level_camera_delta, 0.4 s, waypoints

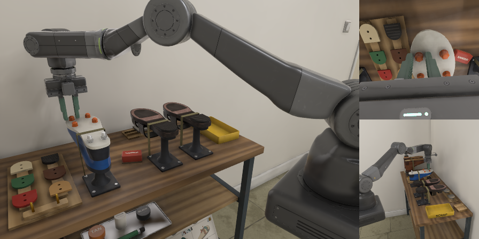R -345 279 724, 0 100 0, 84 0 54, 24. Base. Camera 452, 0 37 93, 100 -1 0

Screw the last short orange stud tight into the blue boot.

R500500500500500500485 B500500500
